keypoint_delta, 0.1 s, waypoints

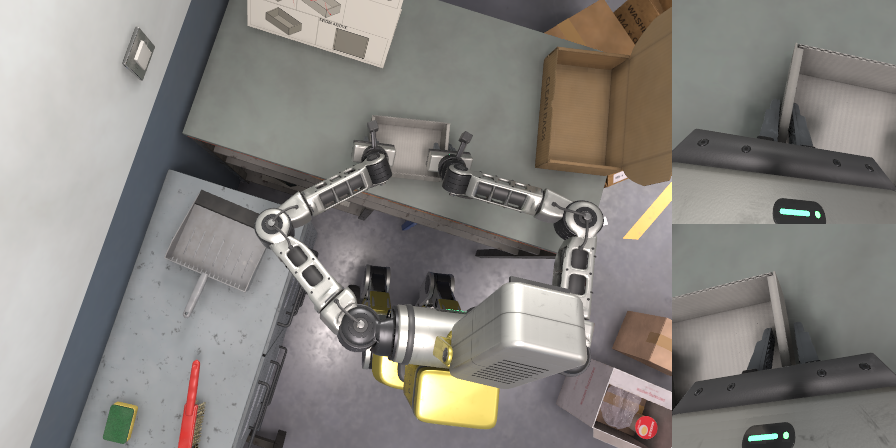R 317 1227 309, 5 81 58, 100 0 -9, 28. L 110 1230 328, -1 83 55, 99 8 -10, 14. Base. Camera 1256, 1 100 7, 100 -1 0

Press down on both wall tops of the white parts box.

R501502503501500502501500502 L499506500498491513507492512 B500500500
